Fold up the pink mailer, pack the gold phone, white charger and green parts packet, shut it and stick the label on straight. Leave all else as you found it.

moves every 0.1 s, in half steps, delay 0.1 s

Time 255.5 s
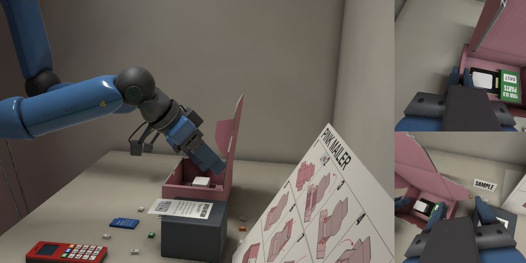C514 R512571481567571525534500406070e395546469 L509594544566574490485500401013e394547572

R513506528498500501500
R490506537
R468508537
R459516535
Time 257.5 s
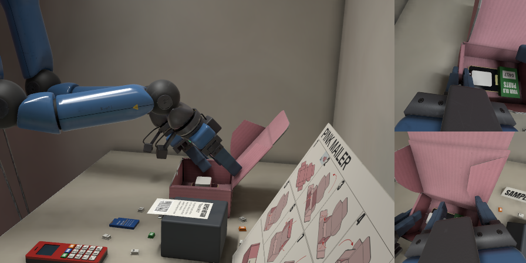C514 R521581508566571524534500406070e404542478 L509594544567574491486500401013e394547572

R504502499
hold
hold
R504502499
hold
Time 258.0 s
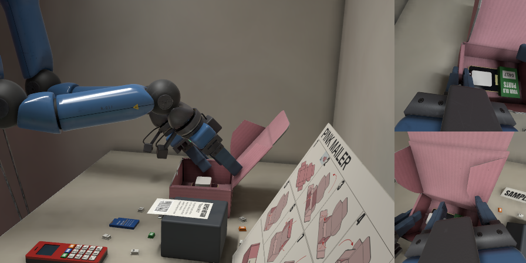C514 R521580508566571524534500406070e405542478 L509594544567574491486500401013e394547572

hold
R504504499
R481496503
R440484506
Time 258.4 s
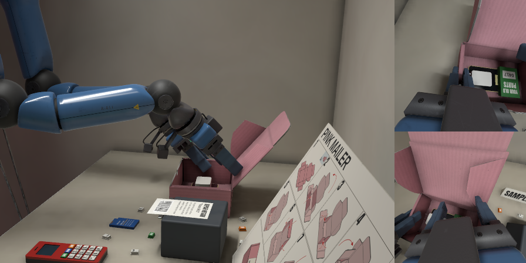C514 R520580508566571524534500406070e403542477 L509594544567574491486500401013e394547572

R421478509500498500500
R431476508496496501500
R457474508488490502500
R482470507480482504500
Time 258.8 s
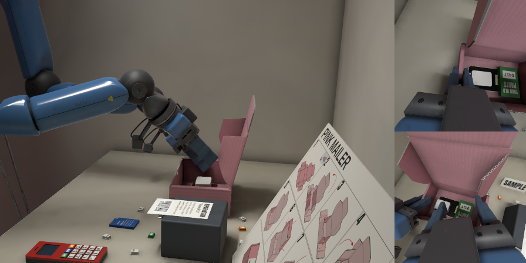C514 R506575509566572524536498407070e392546476 L509594544567574491486500401013e394547572

R500462506468474506500
R511454504460468505500
R515450503455464506500
R518448503454462507500
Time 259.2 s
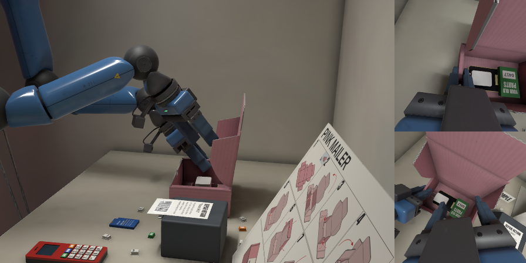C514 R506566510559579518555477420070e397545478 L509594544567574491486500401013e394547572

R520448502454462507500
R520448502455462506500
R518446503455464506500
R520446502454464507500
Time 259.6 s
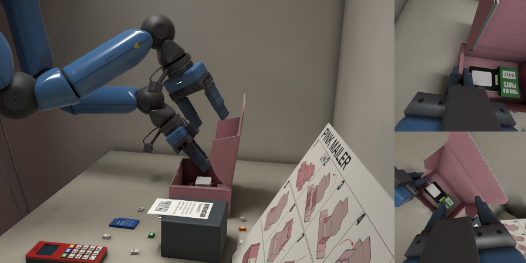C514 R510552511552586503577455455070e412537485 L509594544567574491486500401013e394547572

R521450500458466506500
R527460498468474506500
R545472494482484510500
R573482488494492518500
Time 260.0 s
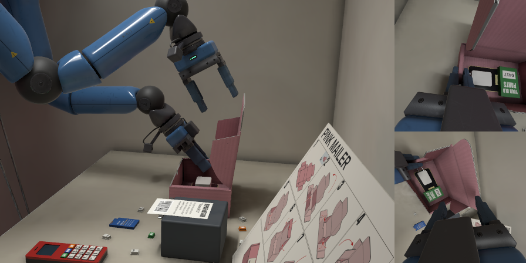C514 R515544511548587492585451482070e420531490 L509594544567574491486500401013e394547572

R572498486501498520500
R543516492503500516500
R512542498504500517500
R496566501506500526500
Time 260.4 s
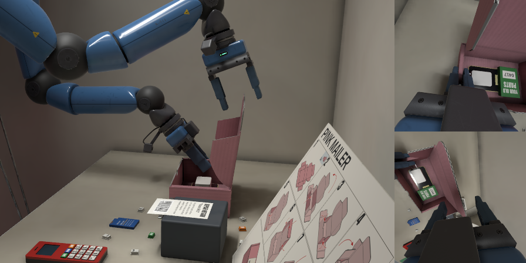C514 R527545509536593493592464484070e434519491 L509594544567574491486500401013e394547572

R493562501505500525500
R497532500
hold
hold
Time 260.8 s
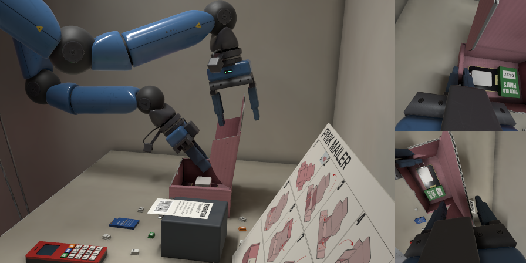C514 R525555509523597496596476483070e437515490 L509594544567574491486500401013e394547572

hold
hold
R504502499
R507504499
hold
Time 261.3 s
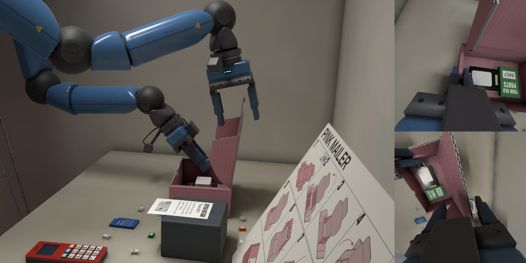C514 R525555509524597496596476483070e437515490 L509594544567574491486500401013e394547572

hold
hold
R503500500500500500460
R503500500500500500460
R503502500500500500460
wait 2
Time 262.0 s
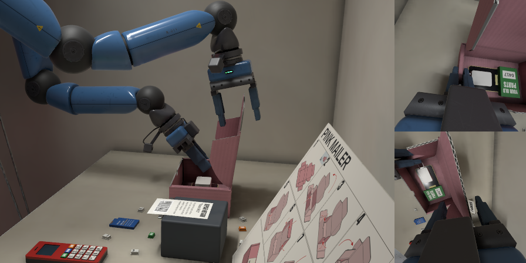C514 R526555509524597496596476483070e437515490 L509594544567574491486500401013e394547572

R502500499501500502460
R502500499501500502468
hold
hold
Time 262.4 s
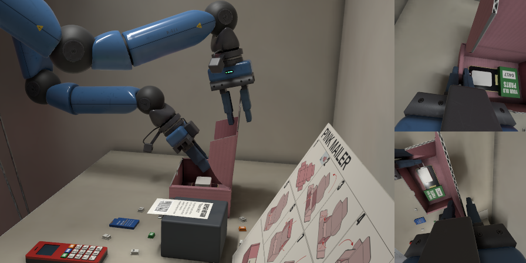C514 R526555509523597496596476483030e437515490 L509594544567574491486500401013e394547572

hold
hold
hold
R508502504498498488500
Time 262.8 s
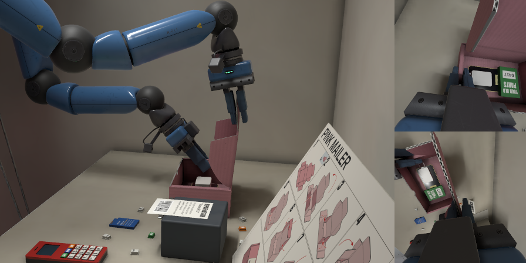C514 R525555509523597496596477483013e437515490 L509594544567574491486500401013e394547572

R519502507496494470500
R526504509493492454500
R526506509493492448500
R525508508493494445500
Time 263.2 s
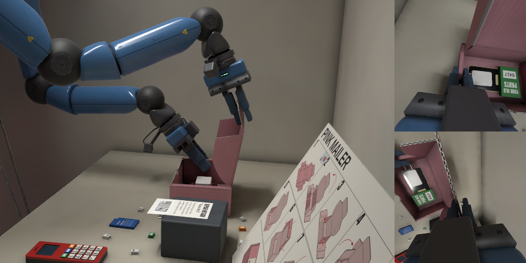C514 R529555510549587494586450490014e428525489 L509594544567574491486500401013e394547572

R524510506495496444500
R521512503496498446500
R520512502496500446500
R521514500495502444500
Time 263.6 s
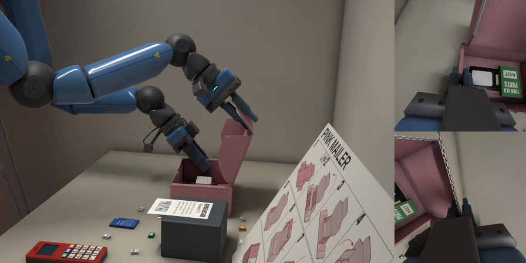C514 R533556510576565492564424493013e417533488 L509594544567574491486501401013e394547572

R521516500495500444500
R517514501494500450500 L497512497
R513512503495500457500 L497508497
R513512503496498464500 L499504498
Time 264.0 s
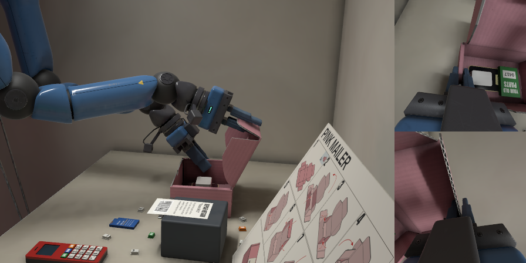C514 R537558510594532489531405497013e408539486 L509594544567574491486501401013e394547572

R508512504497498471500 L499500498
R503508503500498484500
R500506503500498494500
hold
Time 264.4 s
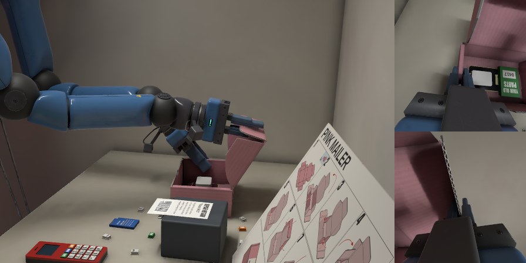C514 R538559510598515490515401498012e407539486 L509594544567574491487501401013e394547572

hold
R488498502502500512533 L499500498498502501525
R479492502502500524500
R474490503503500529500
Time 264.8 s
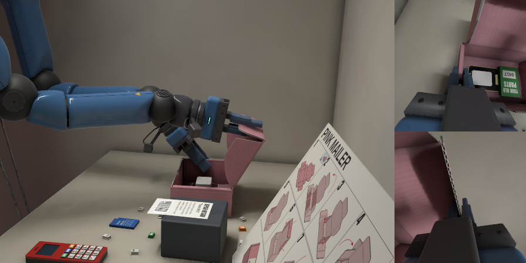C514 R537558510597521490521402498012e407540486 L509594544567574491487500401013e394547572

R471488503503500531500
R464484504505500543500
R457480505505500553500
R451476507505500559500
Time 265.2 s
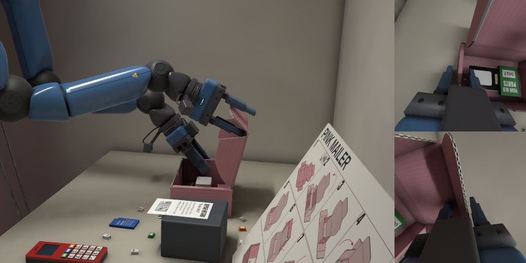C514 R530555511588547491547412495045e405540485 L509594544566574491486500401038e394548572

R447472505506500560500 L496492501
R438460507506500560500 L475462505500496503500
R433450507505500559500 L455438509500492506500
R447452505505500546500 L466450513495496512500
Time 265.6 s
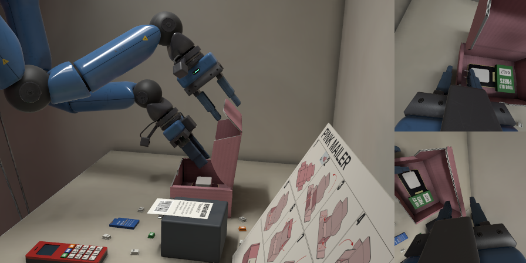C514 R517548513559580494580441492045e414535488 L506589545565575492488499401038e392548573

R475464505504502536500 L491476518490502522500
R522480513503502534500 L516496523484506534500
R562490521502500537500 L528508527480508545500
R571494522503500531500 L532510528479510549500
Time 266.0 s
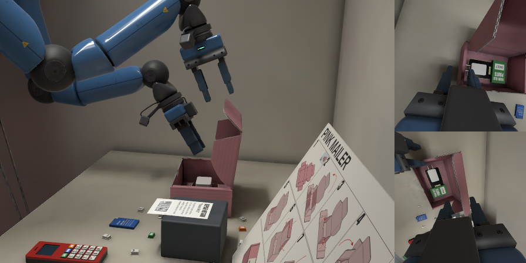C514 R516541515534594497593465491045e427525492 L504584549549586483487488402038e396547573

R562494518502502524500 L529508525479510546500
R544494512501502517500 L517508514484508537500
R519492505502500509500 L506512495491504521500
L498514486495502509500
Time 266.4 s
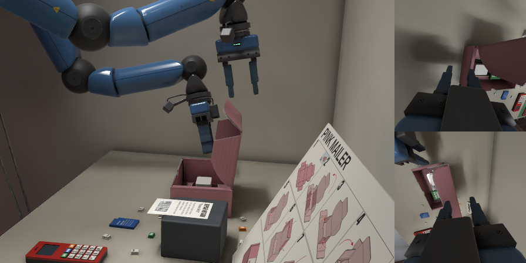C514 R528541519517599498598483490045e444504495 L510587553520593469487471405038e417539575

L497506490
hold
hold
hold
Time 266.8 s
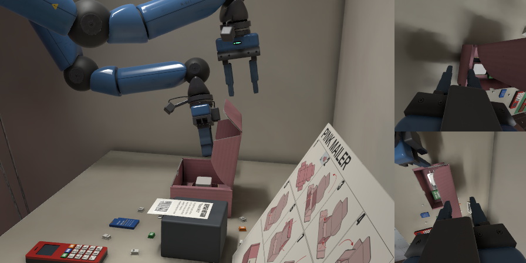C514 R528540519517599499598483490045e444502495 L510588551517593467488469406038e420538575

L500502500
hold
R494496500
hold
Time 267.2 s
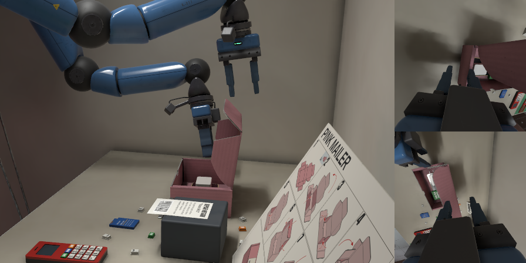C514 R528540519517599498598483490045e444502495 L510588551517593467488469406038e420538575

hold
hold
R503526503 L501512502
R503550503500498500500 L501522502501498502500
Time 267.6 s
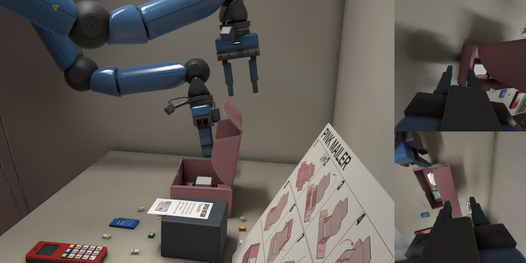C514 R528540519517598498598483490045e444503495 L510589551517593467488469406038e420538575

R491554502 L500516500
R481546503
R474544503499500498500
R471544503
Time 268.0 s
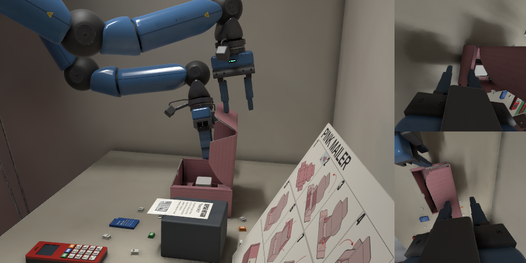C514 R524552520518598498598482491045e440510495 L510590551517593467488469406038e420538575

R461544504500500494500
R451544504499500490500
R447542505498500488500
R449544504498500486500
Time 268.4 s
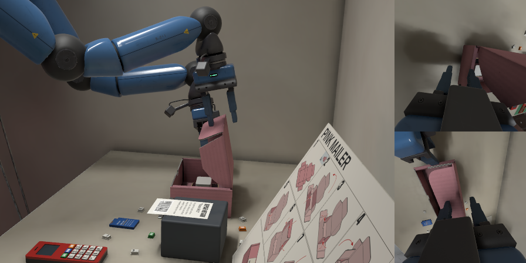C514 R515559520523597498597477491045e432520494 L510590551517593467488468406038e420538575

R453548506499500483500
R457552505497500484500
R463554505497500484500
R469558503500500484500
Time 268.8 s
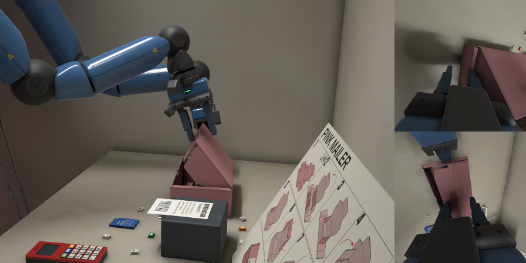C514 R503570521535594496593465492046e413535491 L510590551517593467489468406038e420538575

R477560504500500487500
R484556503499500490500
R488542502499500493500
R486528502
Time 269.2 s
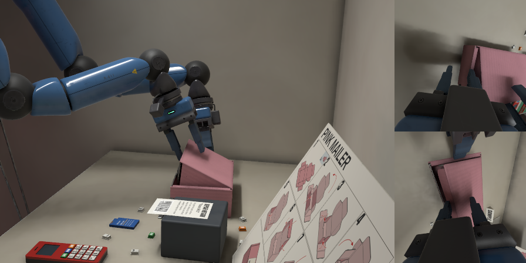C514 R498580522541591496591459492046e405540488 L510590551517593467489468406038e420538575

R477520504
R470520504
R473528502
R483536501
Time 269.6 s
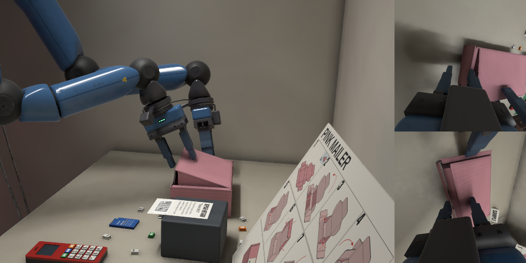C514 R492585522542591496590457492046e398543486 L510590551517593467489468406038e420538575

R490538501
R496528495
R496498470
R491470440
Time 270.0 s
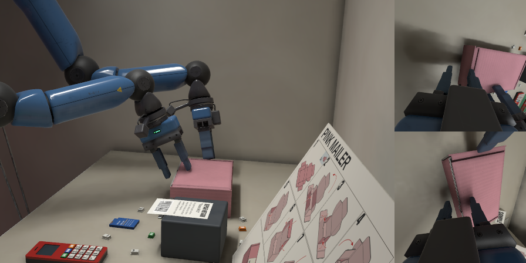C514 R490590520542591496590458492045e396544484 L510590551517593467488468406038e420538575

R490472420
R494490409 L500508500
R497502406 L499498496
R498508413 L498488491
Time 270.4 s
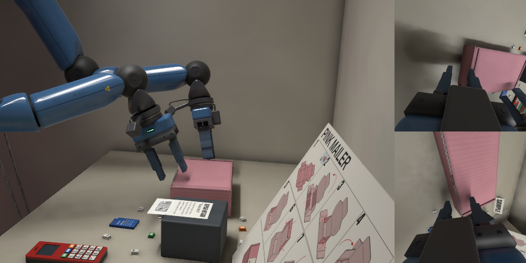C514 R488586503542591497590458492045e391546479 L510590551517593467489468406038e420538575

R498516442 L498494486502500499500
R498524473 L498508486
R499534490 L498526491
R502540496 L497540497
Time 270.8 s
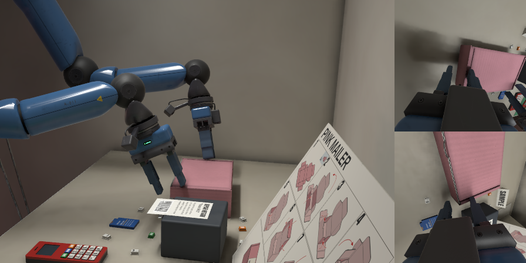C514 R488590493542591497590458492045e387547475 L510589549518593468488469406038e420538574

R503534497 L499544498
hold
R503532497
hold
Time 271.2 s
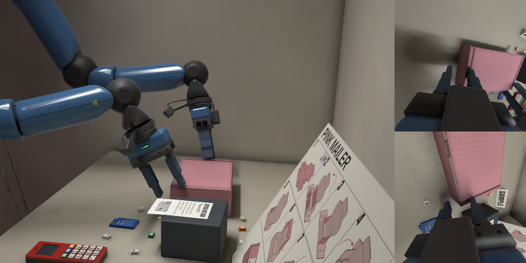C514 R488591493546589497589454492046e386547475 L510589549519592465488467406039e421537575

hold
R497492497498500510484 L498510507
R493454498 L499476514
R495434497500500503500 L504444520
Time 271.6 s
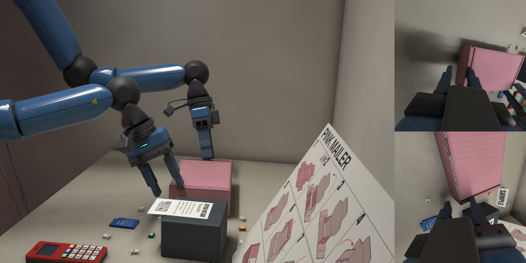C514 R487587492543590496590457492040e386548475 L510588550517593466489468406038e420538575

R486438493500502497500 L501426520
R479450484498502491500 L495450512
R474464472497502484500
R469480450498504473500 L498498501
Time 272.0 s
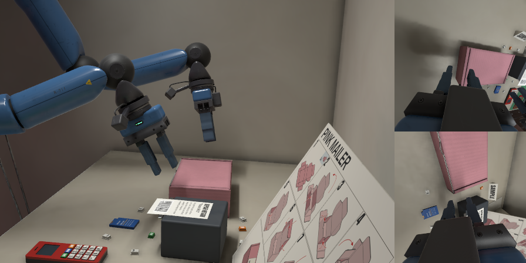C514 R484577490548588495587452492030e384548474 L510578553517593468488469406038e421537575

R462488430496504464500 L503502500
R456488422494504458500
R451486423494506455500
R450486425494506455500
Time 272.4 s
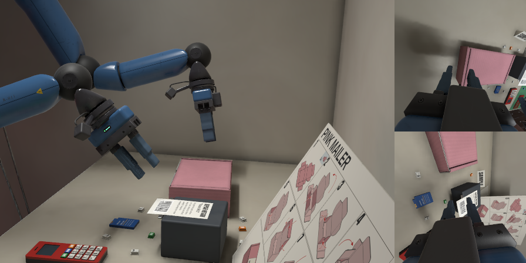C514 R475573473572569490568427491030e354548468 L510578553517593468488469406038e421537576

R454486429495504460500
R471492456497502474500
hold
R502502499
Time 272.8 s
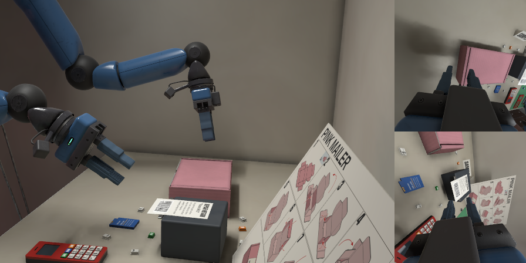C514 R468571463584553487553415492030e339545470 L510578553518593468488469406038e421537576

hold
hold
hold
L497498500
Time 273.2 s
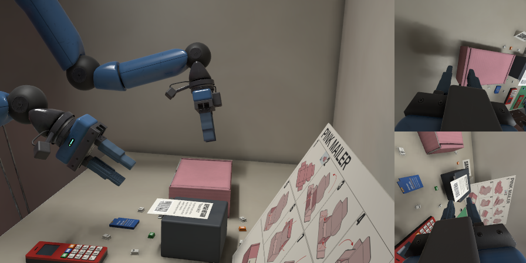C514 R468572463584553487553415492030e339544470 L510578553517593468488469406038e421537576

R499500498
L500498500
R500500500
hold
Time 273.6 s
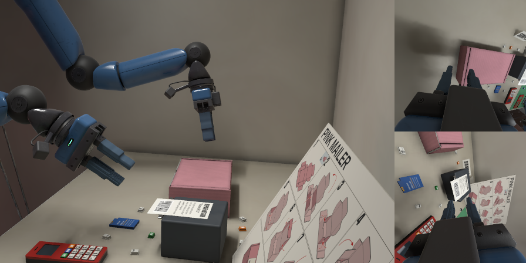C514 R468572463584553487553415492030e339544470 L510578553517593468488469406038e421537576

hold
R517526499498502491500
R536550496497504484500
R543554495497502484500
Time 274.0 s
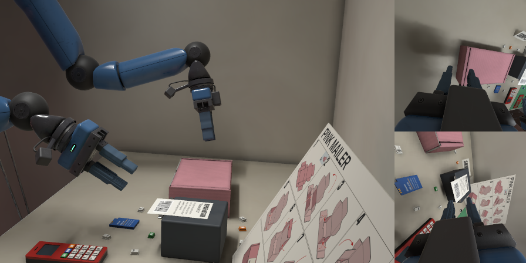C514 R472577463586548485547412492030e341545470 L510577553517593468488469406038e421537576

R541546496498500488500
R539530496499500493500
R535516494499502496500
R533508493
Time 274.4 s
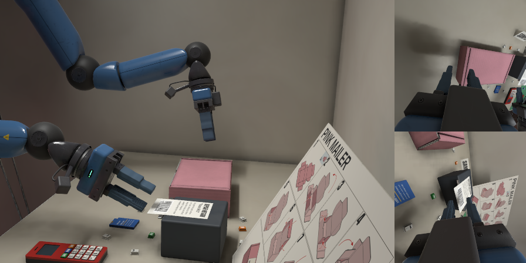C514 R480584461589542484542409493030e349547470 L510578553517593468488469405038e421537576

R530506496
R517504496
hold
R500500500
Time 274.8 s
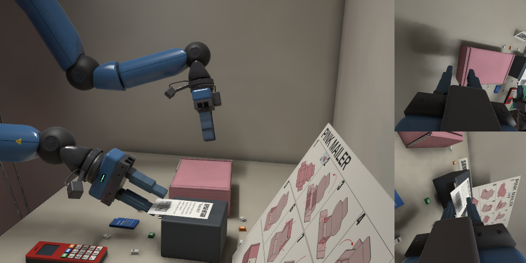C514 R485585461589542484541409493030e353548470 L510578553517593468488469406038e421537576

hold
hold
hold
hold
R503500500
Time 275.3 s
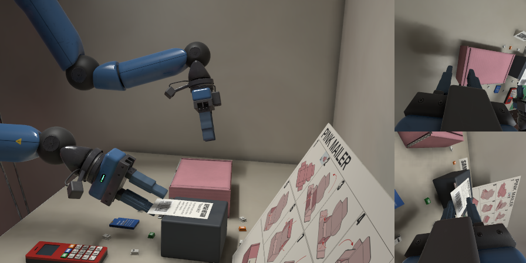C514 R485585461589542484541409493030e353548470 L510578553517593468488469406038e421537576

hold
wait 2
R499498498500500500470
hold
R498500501
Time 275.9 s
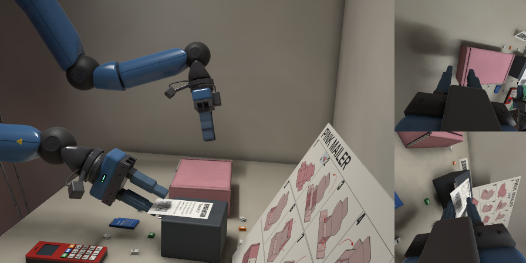C514 R485585461589542484542409493030e354548470 L510578553517593468488469406038e421537576

hold
R500500500
hold
hold
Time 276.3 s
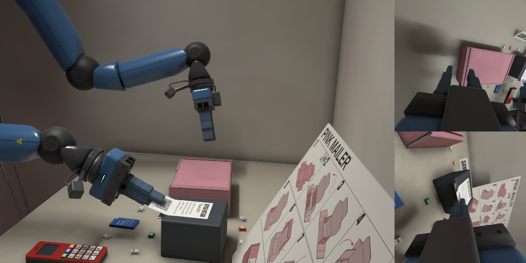C514 R485584461590541484541409493000e353548470 L510578553517593468488469406038e421537576

R497506500501500502500
R497496500
R497480500
R496464501
